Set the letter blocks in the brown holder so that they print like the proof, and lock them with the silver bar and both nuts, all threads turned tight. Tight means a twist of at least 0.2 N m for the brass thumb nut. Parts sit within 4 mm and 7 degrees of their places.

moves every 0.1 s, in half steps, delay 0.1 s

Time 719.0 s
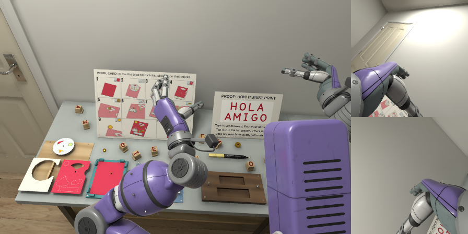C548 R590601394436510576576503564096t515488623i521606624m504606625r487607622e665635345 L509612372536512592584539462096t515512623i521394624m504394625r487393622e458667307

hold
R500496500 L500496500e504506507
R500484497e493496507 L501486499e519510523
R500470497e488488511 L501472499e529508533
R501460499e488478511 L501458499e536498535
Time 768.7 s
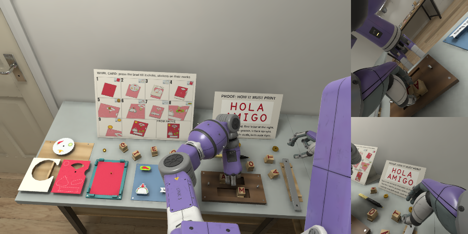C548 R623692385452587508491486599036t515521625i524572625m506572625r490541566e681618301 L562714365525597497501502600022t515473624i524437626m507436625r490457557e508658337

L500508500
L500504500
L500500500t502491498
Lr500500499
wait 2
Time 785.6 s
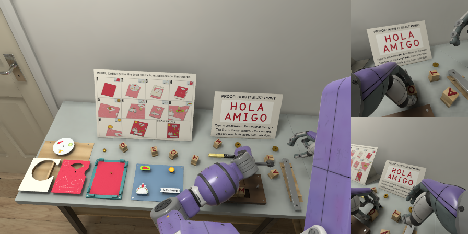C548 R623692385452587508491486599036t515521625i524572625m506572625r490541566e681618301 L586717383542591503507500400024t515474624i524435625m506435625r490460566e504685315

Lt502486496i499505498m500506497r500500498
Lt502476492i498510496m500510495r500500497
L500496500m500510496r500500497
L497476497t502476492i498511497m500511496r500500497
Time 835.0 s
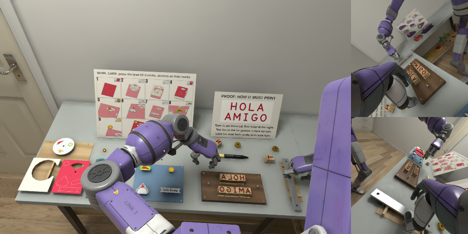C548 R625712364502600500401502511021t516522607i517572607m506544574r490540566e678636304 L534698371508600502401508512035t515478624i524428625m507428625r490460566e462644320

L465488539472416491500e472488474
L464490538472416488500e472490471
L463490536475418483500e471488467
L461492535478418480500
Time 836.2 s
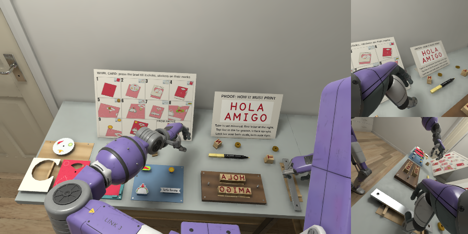C548 R625712364502600500401502511021t516522607i517572607m506544574r490540566e679636304 L517692389548587504481514403036t515478624i524428625m507428625r490460566e448638304

hold
hold
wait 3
R500516503500498503500
R500534506501496504500
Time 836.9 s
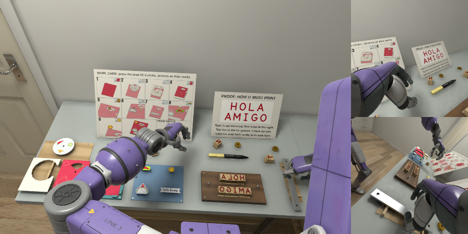C548 R625712364502600500401502511021t516522607i517572607m506544574r490540566e679636304 L517692389549587504482514403036t515478624i524428625m507428625r490460566e448638303

R500540506
R499532504501498501500t501503500i500497500
R499528501t501505500i500495500
R500526500
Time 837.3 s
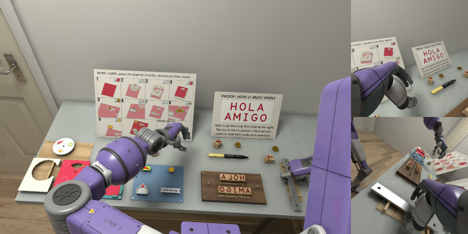C548 R624720365500600500400500509019t517523607i517571607m506544574r490540566e677640306 L517692389549587504482514403036t515478624i524428625m507428625r490460566e448638303

R500516500i501495500
Ri500495500
Rt500502500i500495500
Rt500503500i500495500
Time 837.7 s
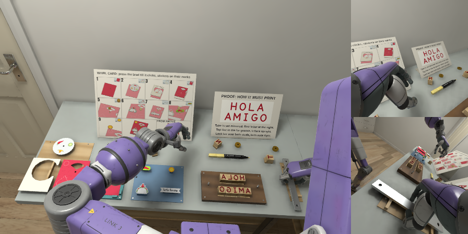C548 R624723365500600500400500509012t517527607i518565608m506544574r490540566e676642306 L517692389549587504482514403036t515478624i524428625m507428625r490460566e448638303

Rt500499500i500499500
Rt501503498i501496498m500500499r500500499
Rt501508496i502492495m500500497r500500497
Rt501512495i502489494
Rt500510496m500500497r500500497 Li500499501
Rt501512495i502488494m500500497r500500497 Lt500504501i500494502m499504498
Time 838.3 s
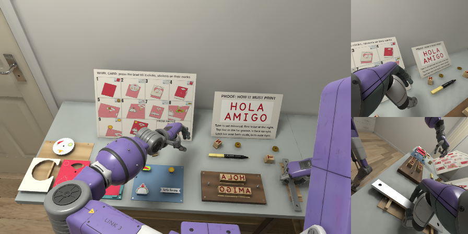C548 R624723365500600500400500509010t518529606i518563608m506544572r490540564e676642306 L517692389549587504482514403036t515478624i524428625m507428625r490460566e448638303

Rm500500497r500500497 Lt500514502i497484502m498516488
Rm500500497r500500497 Lt500525501i496474500m499528468
Lt500526499i495474497m500522459
Rt500511495m500500497r500501497 Lt500520497i494483496m501510466
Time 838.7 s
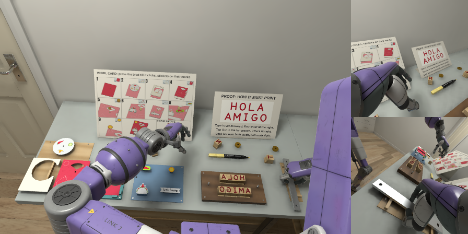C548 R624722365500600500400500509010t518529607i518563608m506544568r490540560e676642306 L517692389549587504482514403049t515492626i521411627m505446610r490460566e448638303

Lm501502485
Ri502487494m500500497r500501498 Lm501501494
Li499500500m500500497
Rm500501498r500501499
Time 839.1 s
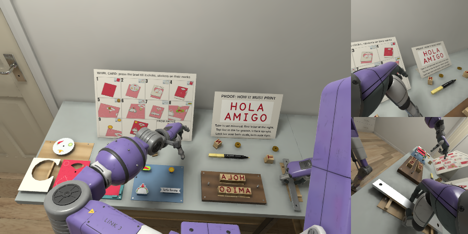C548 R624722365500600500400500509010t518529607i518563608m506544565r490541557e676642306 L517692389549587504482514403071t515511623i516394624m506457577r490460566e448638303

hold
R500496500 L500498500t500498501i500503501
R500474500r500501499 L500488500t500492502i500508502
R496448501500504500500e511468495 L500482500t500488501i500511501
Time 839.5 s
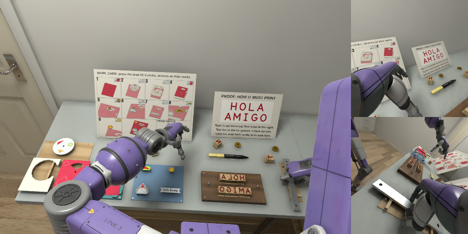C548 R624722365500600500400500509010t518529607i518563608m506545563r490542556e676642306 L517692389549587504482514403070t515511623i515396624m506456575r490460566e448638303

R480438497500516500500 L499496499t500487501i500513499
R459444492500530500500 L499514499i500511493
R444466488499540499500 L500516500i500512486
R438486488499546499500 Lt500499497i501511484
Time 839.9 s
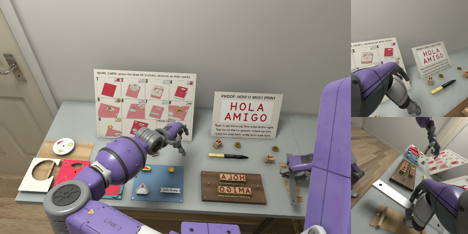C548 R620711364500600501402500520010t518529607i518563608m506545563r490543555e679636304 L517691389549587504482514403048t515497626i515412623m506456575r490460566e448638303

R434496486499550501500 Lt500495493i501509490
R432496485500548503500 Lt500490485i500503496
R434496483499548501500e491514511 Lt501490484i500502499
R437496486500548500500e489540508 Lt501491488
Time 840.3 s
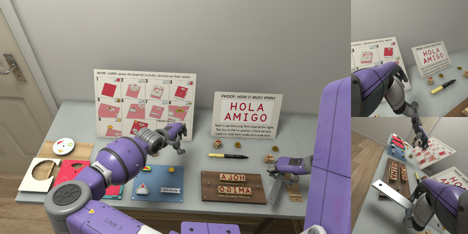C548 R605709361500600500416501554010t518529607i518563608m506545563r490543555e679632305 L517692389549587504482514403032t516487615i516424608m506456575r490460566e448638303

R432496487500552500500e479562512 Lt500499503i501506499m500500499r500500499
R422494486500560500500 Lt500502501i500501500r500500499
R410496484500570500500 Lt500499498i500501500r500501500
R400494483503576500500 Lt500494496i501504499m500500498r500500499
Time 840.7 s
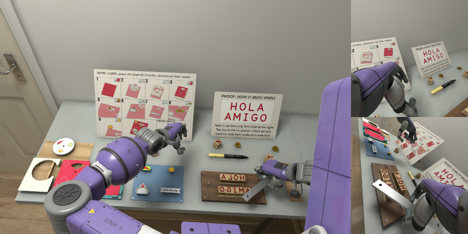C548 R590709357501600498444502583010t518529607i518563608m506545563r490543555e674643309 L518692389549587504482514403028t516485611i517427607m506456574r490460565e448638303

R394494480503580500500 Lt500499497i500499500m500500501r500500501
R404496481503572500500e369564568 Lt500499499m500500501
R424500484501558499500 Lt500500499r500500501
R452514491501536499500
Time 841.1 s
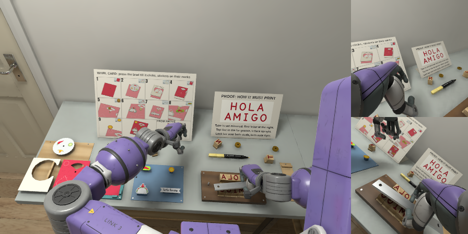C548 R570708354500600500492500600010t518529607i518563608m506545563r490543555e651658322 L517692389549587504482514403025t516481607i517427607m506456574r490460566e448638303

R477530494500518500500
R494528497
hold
hold
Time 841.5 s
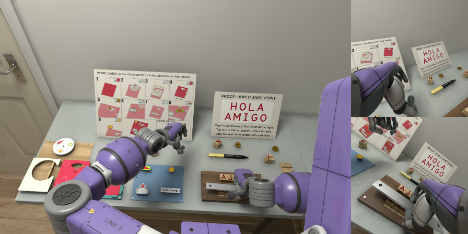C548 R565712352500600500505500600010t518529607i518563608m506545563r490543555e640664325 L518692389549587504482514403025t516480606i517426607m506456574r490460566e448638303

R500500500
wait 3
R500500500
R499504501
R499510501500498500500
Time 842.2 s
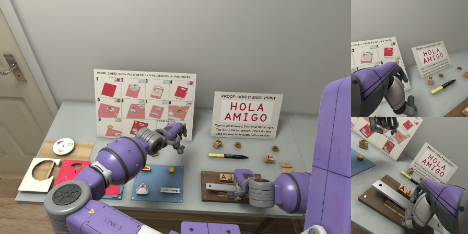C548 R565712352500600500505500600010t518529607i518563608m506545563r490543555e640664324 L517692389549587504482514403025t516480606i517426607m506456574r490460566e448638303

R499512501
R501510501
R500510500
R500510500
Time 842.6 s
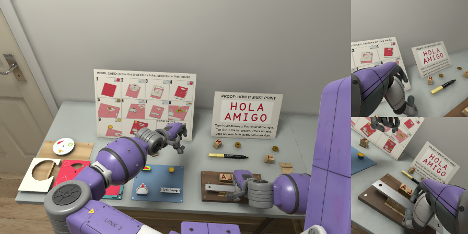C548 R565715353500600500504500600010t518529607i518563608m506545563r490543555e640665324 L517692389549587504482514403025t516480606i517426607m506456574r490460566e448638303

R500500500
hold
hold
hold
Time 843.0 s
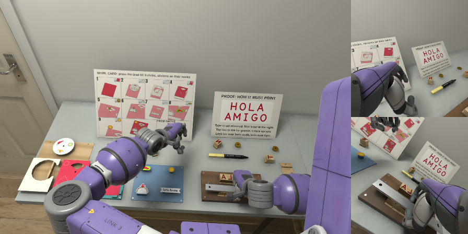C548 R565715353500600500504500600010t518529607i518563608m506545563r490543555e640665324 L517692389549587504482514403025t516480606i517426607m506456574r490460566e448638303

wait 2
Rt499510496i502488494 Li500501500
Rt500505498i501494497
Rt500499500i500501500 Lt500496499i500504499m500500499r500500498
Lt500498500i500501500m501500500r500500499
Rt500498500i500502500 Lt500498500i500503500m500500499
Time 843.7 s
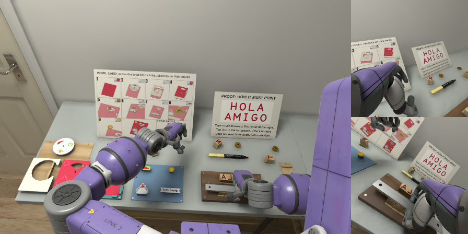C548 R565715353500600500504500600010t518529607i518563608m506545563r490543555e640665324 L517692389549587504482514403023t516480606i517428607m506456574r490460566e448638303

Rt500497500i500502500 Li500499501m500500501r500500501
Rt500495501i500504500
Rt499493500i499507499m500499505r500498505
Rt499497499m500498507r500499505
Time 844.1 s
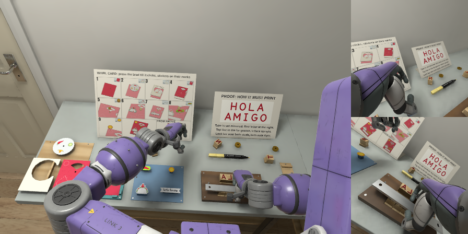C548 R565715353500600500504500600017t518524608i517567608m506545563r490543556e640665324 L517692389549587504482514403021t516478606i517428608m506456575r490460566e448638303

Rt499499499m500499507r500499505
Rm500500506r500499506
L504488490
R500498500m500500503r500499504 L512474478497498500500
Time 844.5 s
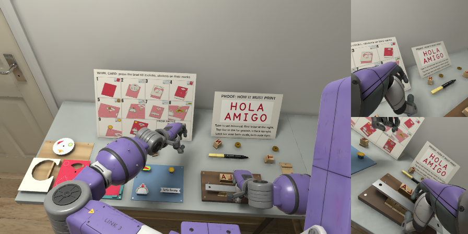C548 R565715353500600500504500600021t517521607i517572608m506543572r490541563e640665324 L518692389549587504482514403021t516478606i517428608m506456575r490460566e448638303

L526488452494494503500
L540524426491492503500
R503484500500500503500 L553550405489490503500
R507462499500500506500 L557558398487490501500
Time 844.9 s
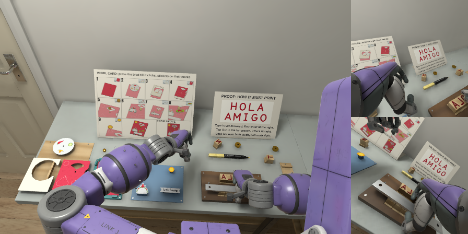C548 R565715353500600500504500600021t517522607i517572608m506543574r490540566e640665324 L524693377548588502486510401021t516478606i517428608m506456575r490460566e446637300

R540460498501502518500 L556554402487490501500
R582480496502502537500e630478430 L548550412489490500500
R610498494502502551500e665466386 L538546433492492500500
R611504491502502554500e653454364 L523540461
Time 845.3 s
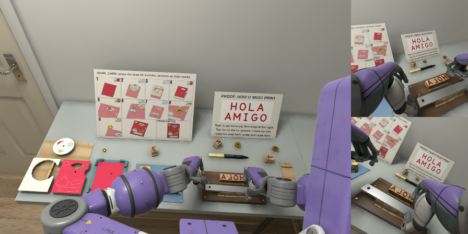C548 R575708352482598501505500600021t517522607i517572608m506543574r490540566e654662318 L535704358547588498493502400021t516478606i517428608m506456575r490460566e447644296

R595502492502502545500 L510530482
R565502493502500531500 L501514496499500501500
R537502498501500518500
R517502500
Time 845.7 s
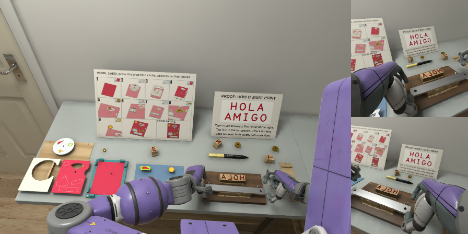C548 R592709351455589502505500600021t517522607i517572608m506543574r490540566e679653294 L537709354547588498494500400021t516478606i517428608m506456575r490460566e448648296

L500500500
hold
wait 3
R490516501 L507516502
R483530503t500503500i500497500 L513530502t501498500i500503500
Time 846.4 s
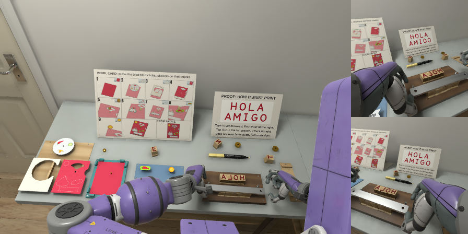C548 R593709351453588502506500600021t517522607i517572608m506543574r490540566e680652291 L537709354547588497494500400021t516478606i517428608m506456575r490460566e448648296

R482534501t501505500i501495500 L517534500t501495500i500505500
R484528501 L514528500i501505500
R492516500i500495500 L507516499i501505500
Rt500502500i500495500 Li500505500
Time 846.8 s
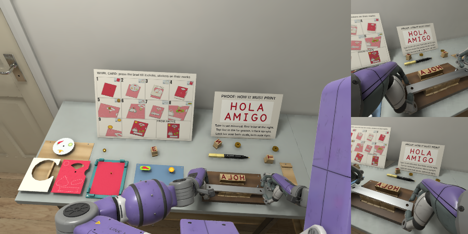C548 R590714351453588502506500600016t517525607i517569608m506543574r490540566e677657293 L539714354547588497494500400016t517475606i517431608m506456575r490460566e450653298

Ri501495500 L500500500t500499500i500505500
Rt500503500i501495500 Lt500498500i500505500
Rt500499500i500499500 Lt500500499i500501499
Rt500502498i500497498m500500499r500500499 Lt501497499i501503498m500500498r500500498
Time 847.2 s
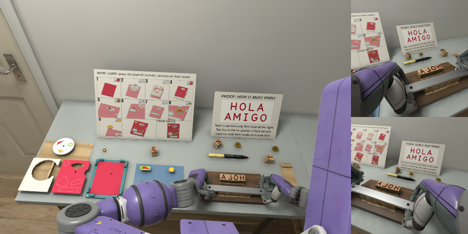C548 R589715351453588502506500600011t517528607i518563608m506543574r490540566e677657293 L540715354547588497494500400011t517472606i518437608m506456575r490460566e451653298

Rt501505497i501495497m500500497r500500497 Lt501494498i501506497m500500497r500500497
Rt500508497i501493497 Lt500493498i501507497m500500497r500500497
R500498503t500506498m500500497r500500497 L500498503t500493497i501509496m500500497r500500497
R500490511t500507498i501491497m500500497r500500497 L500490511m500500497r500500497
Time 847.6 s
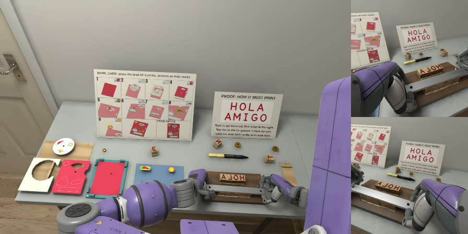C548 R589715351453588502506500600010t517529606i518563608m506543571r490540563e677657293 L540715354547588497494500400010t517471606i518437608m506456572r490460563e451653298

R502482523m500500497 L501482521m500500497r500500497
R504486530i502491496m500500497r500500497 L502486528m500500497r500499497e505490520
R502496531501498499500 L502496528499498499500
R502502520m500500497r500501497 L501502518m500500497r500499497
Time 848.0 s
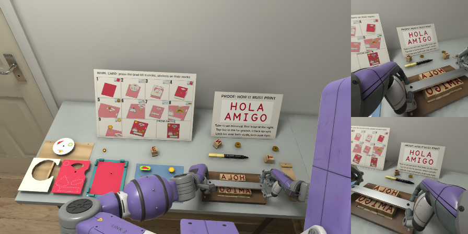C548 R589713356453588502506500600009t517529607i518563609m506543568r490540560e677656295 L540713359547588497494500400010t518471606i518436608m506456568r490459559e451652300

L501500507
R500498500m500500497r500501498 Lm500500497r500499498
hold
hold
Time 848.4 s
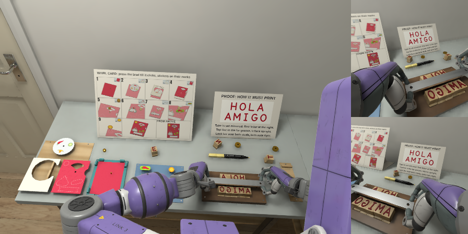C548 R590713358454589503505500600009t518529607i518563609m506543564r490541557e676656296 L540713360547588497495499400010t517471606i518436608m506456564r490458556e452652302

Rm500501499r500502499 Lm500499499r500499499
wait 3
R499504501 L500504500
R500506503 L500508500
R500508503e499498504 L500510500
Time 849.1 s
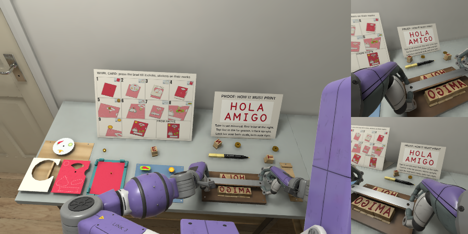C548 R590713358453588503505500600010t518529607i518563609m506544563r490543556e676656296 L540714360547588497495500400010t517471606i518436608m506455563r490457555e452652302

R499510501e499498504 L500512500
R499510501 L500512500
R499512501 L500512500
R500510500 L500512500
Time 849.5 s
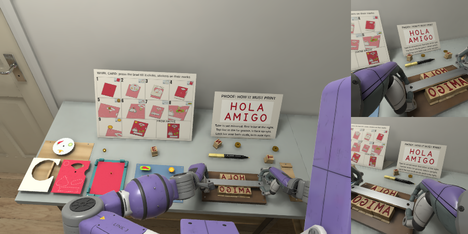C548 R589715358453588503505500600010t517529607i518563609m506544563r490543556e676656297 L540716360547588497495499400010t518471606i518436608m506455563r490457555e452653301

R500510500 L500512500
R500510500 L500512500
R500512500 L500512500
R500510500 L500510500
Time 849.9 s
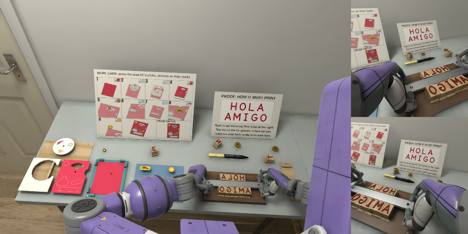C548 R589718358453588502505500600010t517529607i518563609m506544563r490543556e675657297 L540719360547588497495499400010t518471606i518436608m506455563r490457555e453654301

R500510500 L500510500
R500510500 L500512500
R499512499 L500512500
R500510500 L500508500
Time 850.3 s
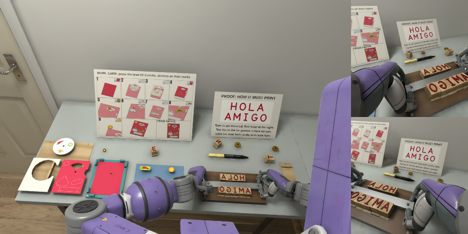C548 R590720358453588503505500600010t517529607i518563609m506544563r490543556e675659296 L540721360547588497495499400010t518471606i518436608m506455563r490457555e453656301

R500510500 L500506500
R500496500 L500500500
hold
hold
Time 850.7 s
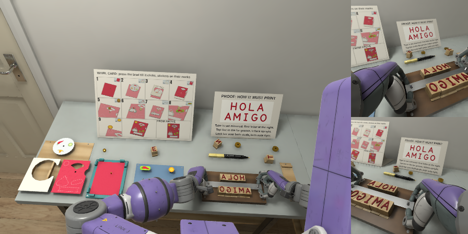C548 R589721358453588502505500600010t518529607i518563609m506544563r490543556e674659296 L540721360547588497495500400010t518471606i518436608m506455563r490457555e454656301

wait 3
Rt501503499i501495498 Lt500497498i501505498
Rt500501500i500499500 Lt500499500i500501500
Rt500499500i500501500 Lt500501500i500499500
R499500501t500498500i500502500 L500500500t500502500i500498500
Rt500497500i500502499 Lt500503500i500498500
Rt500497500i500503499 Lt500503500i500497500
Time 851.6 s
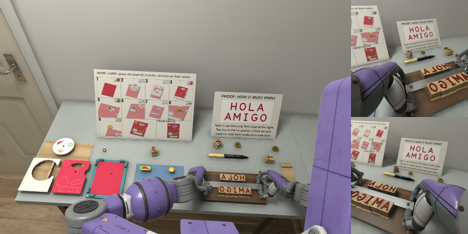C548 R589720358453588503505500600012t518528607i518565609m506544563r490543556e674659296 L540721360547588497495500400012t517472607i518435608m506455563r490457555e454656301

Rt499493500i499507499m500499504r500498504 Lt499506501i499492500m500501504r500502504
Rt499496500m500499507r500499505 Lt499504500i499492499m500501507r500501505
Rt499498499i499504500m500499507r500499505 Lt499503500m500501507r500501505
Ri499501500m500500506r500499505 Lt500501499i500499499m500500506r500501506
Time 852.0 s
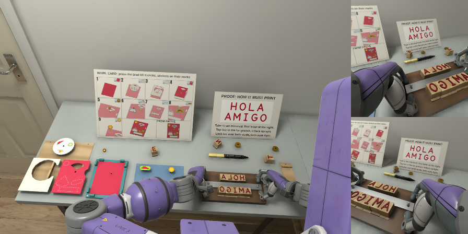C548 R589720358453588503505500600019t517522607i518570608m506543565r490542558e674659296 L540721360547588497495500400019t517477607i517430608m506456565r490458557e454656301

Rm500501504r500499505 Li500501500m500500504r500501505
Rm500501503r500499504 Lm500500503r500501504
hold
L500498500
